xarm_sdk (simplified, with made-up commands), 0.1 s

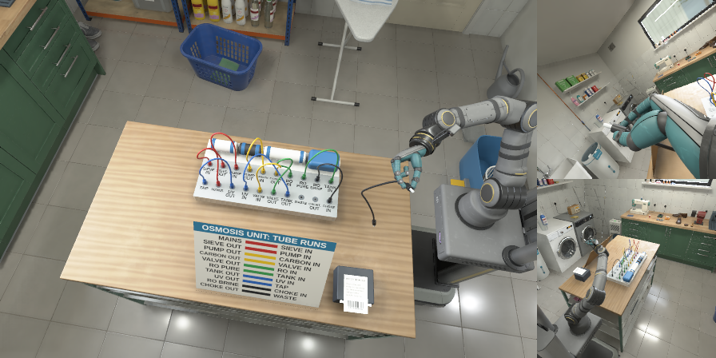R 476 169 465, -12 99 -11, 99 12 0, 2, tips 14 29 104, 13 50 105, 5 37 53. Base. Camera 769 577 1191, 6 -45 -89, -99 -16 2
arm.set_servo_cartesian([475.6, 168.9, 465.3, 177.9, -83.5, 98.7])
arm.set_gripper_position(26)
arm.move_thumb(14.4, 28.9, 104.0)
arm.move_index(13.1, 50.3, 104.8)
arm.move_middle(5.4, 37.4, 52.7)
base.move(0.0, 0.0, 0.0)

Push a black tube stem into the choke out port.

arm.set_servo_cartesian([475.6, 169.1, 465.3, 177.9, -83.5, 98.8])
arm.set_gripper_position(0)
arm.move_thumb(13.9, 37.9, 101.0)
arm.move_index(14.2, 41.3, 101.8)
arm.move_middle(5.4, 37.5, 52.7)
base.move(0.0, 0.2, 0.0)
